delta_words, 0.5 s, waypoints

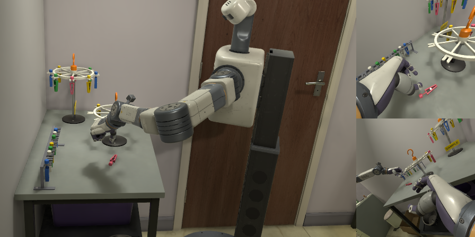R 56 674 1667, -7 20 -98, -98 -18 3, 44, tips 15 17 124, 24 76 125, 7 76 126, -10 40 66, -21 39 60. L -220 644 1376, 10 91 41, 95 4 -31, 14, tips 15 -27 124, 15 -67 126, 6 -44 74, -10 -41 66, -22 -39 60. Base. Camera 748, 3 36 93, 100 -10 0

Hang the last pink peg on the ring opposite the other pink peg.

R right 0 close 1t500500500i499500500m500501500r500500500l500500500 L right 26 down 78 near 24 tipaway 3 ccw 11 tipright 3 open 1t500500500i499500500m500500500r500500500l500500500 B500500500
